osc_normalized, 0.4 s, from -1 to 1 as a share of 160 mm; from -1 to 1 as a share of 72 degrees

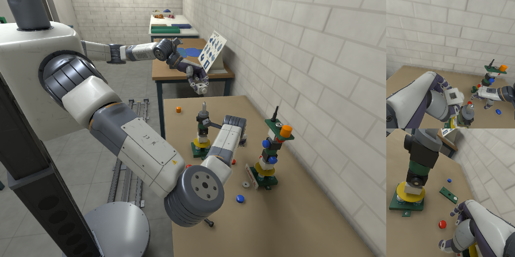R 535 -319 99, 0 0 -100, 89 45 -1, 44, tips 15 6 125, 15 86 126, 6 44 74, -10 40 66, -22 39 60. L 546 -103 311, -13 -68 -72, -98 19 0, 22, tips 17 -21 124, 16 -71 125, 6 -45 63, -10 -43 56, -22 -42 51. Base. Camera -1 -696 669, 53 61 -59, 77 -64 3

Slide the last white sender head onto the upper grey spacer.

[0.000, 0.000, 0.000, 0.000, 0.000, 0.000, 0.09, 0.000, 0.000, 0.000, 0.000, 0.000, 0.000, 0.000, 0.000, 0.000, 0.000, 0.000, 0.000, 0.000, 0.000, 0.000, -0.158, -0.324, 0.061, 0.003, -0.001, -0.216, 0.86, -0.007, -0.005, -0.006, 0.000, 0.000, 0.000, 0.000, 0.000, 0.000, 0.000, 0.000, 0.000, 0.000, 0.000, 0.000, 0.000, 0.000, 0.000]
